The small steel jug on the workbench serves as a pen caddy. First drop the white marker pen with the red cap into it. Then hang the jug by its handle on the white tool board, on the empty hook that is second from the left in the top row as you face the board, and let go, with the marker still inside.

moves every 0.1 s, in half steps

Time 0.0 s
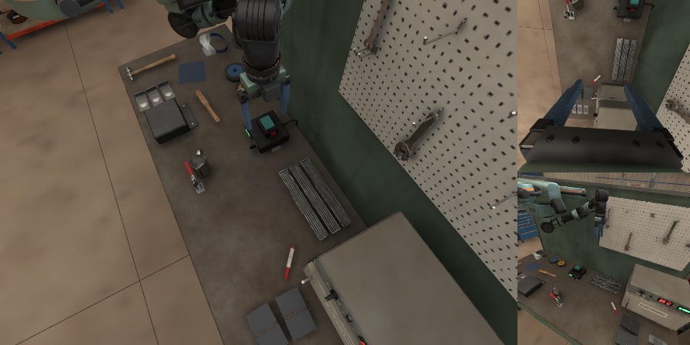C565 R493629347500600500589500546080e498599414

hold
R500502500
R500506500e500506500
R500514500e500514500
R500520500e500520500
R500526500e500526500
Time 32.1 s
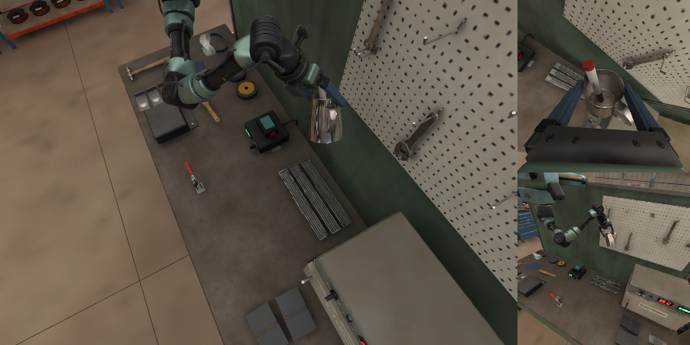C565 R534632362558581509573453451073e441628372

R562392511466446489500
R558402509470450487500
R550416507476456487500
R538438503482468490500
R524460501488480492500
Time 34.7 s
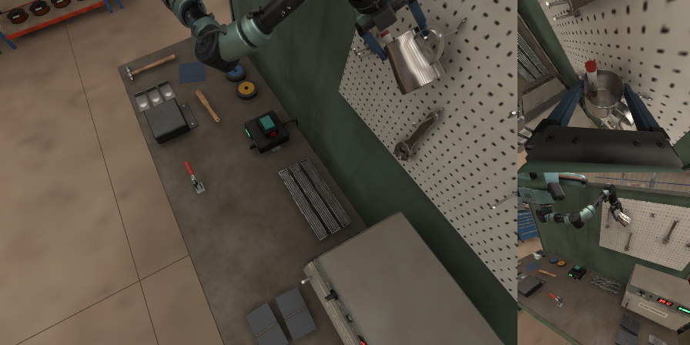C565 R569605372566575503575434505073e468604376

R506516494494500496500
R504514496496500496500
R502510496
R502506496498500498500
hold
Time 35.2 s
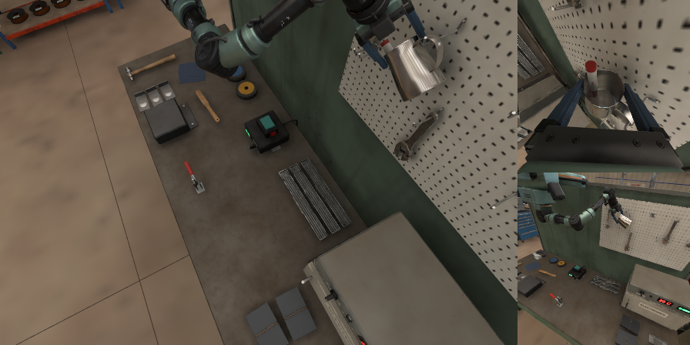C565 R570608371568573501573432507073e467607376

hold
hold
R500500502500500500510
hold
R500500500
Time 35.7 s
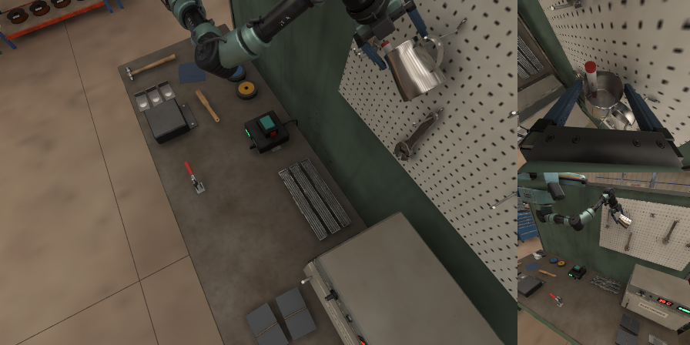C565 R570608371568573501573432507080e467607376

hold
R498498500
R496496500
R492492500
R486486500
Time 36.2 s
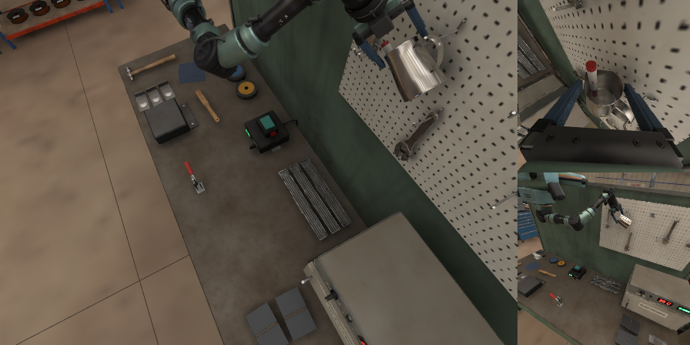C565 R569607371568573501573432507080e466607376

R478476498
R470466499e480480492
R460460497
R450454493
R440460485
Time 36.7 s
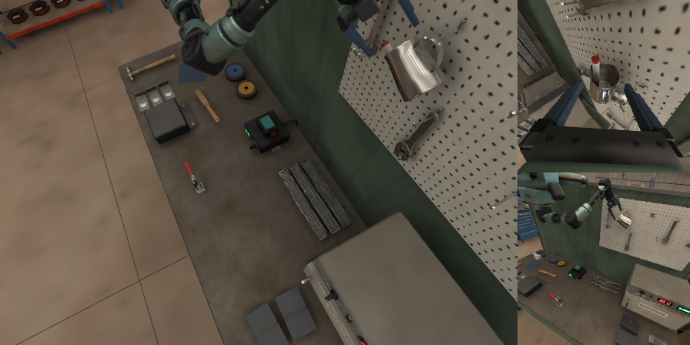C565 R558597370568573501573432507080e461602374

R433472475
R435484471
R443492473
R458496479
R474496487e476494495
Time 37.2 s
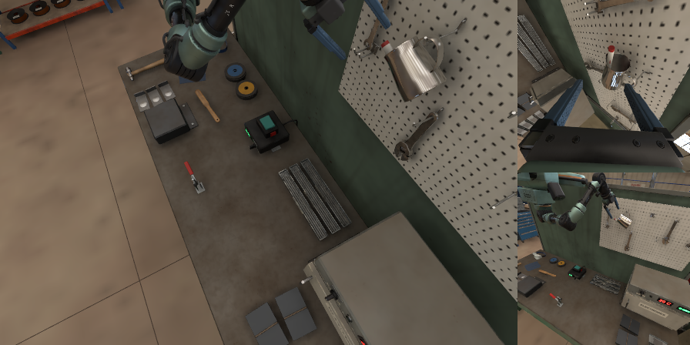C565 R542593364568573501573432507080e451603371

R486498494e484494496
Re500500500
hold
hold
hold
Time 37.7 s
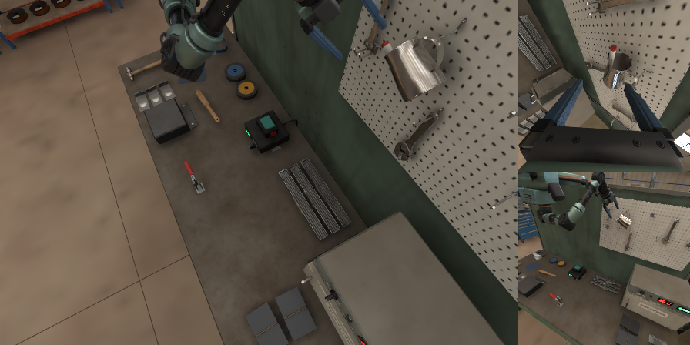C565 R541593364568573501573432507080e449603370

hold
hold
hold
hold
hold
